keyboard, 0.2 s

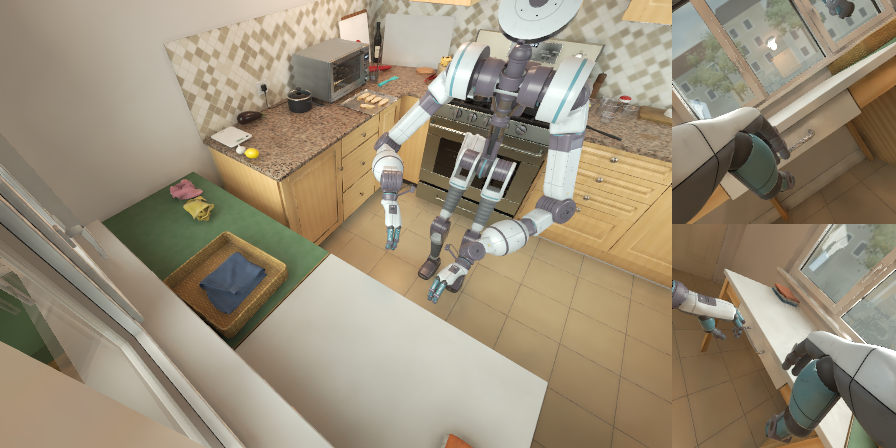R 201 989 883, -9 99 -11, -4 -11 -99, 86, tips 21 4 153, 30 111 154, 5 111 154. L 378 1149 686, -38 84 -39, 59 54 59, 23, tips 21 -36 153, 30 -80 154, 6 -80 154. Base. Camera 1859, -3 71 70, 100 4 0

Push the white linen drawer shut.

L> d24 r19 w8 i1 e2 l1 z21 thumb 0 7 0 index 0 -8 0 middle 0 -8 0
